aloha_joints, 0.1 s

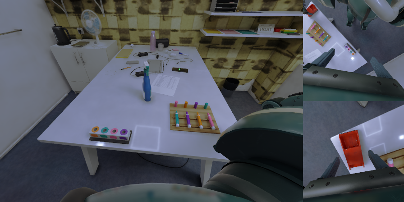R joints 40 119 -92 111 100 -40 32, 144 -570 58, -1 1 -100, 70 71 0, 87. L joints 156 0 -99 58 -26 115 -112, 287 -31 613, 0 0 -100, 0 100 0, 110. Torso joints 379. Base. Head -30 41. Camera 103 -42 555, 66 -37 -66, -49 -87 0
[2.723, 0.002, -1.735, 1.010, -0.460, 2.014, -1.958, 1.00, 0.706, 2.084, -1.601, 1.940, 1.739, -0.699, 0.550, 0.79, 0.379, 0.000, 0.000, 0.000, -0.517, 0.714]

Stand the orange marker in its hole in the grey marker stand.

[2.722, -0.001, -1.735, 1.007, -0.461, 2.015, -1.960, 1.00, 0.710, 2.145, -1.452, 1.961, 1.822, -0.889, 0.507, 0.68, 0.379, 0.000, 0.000, 0.000, -0.516, 0.714]
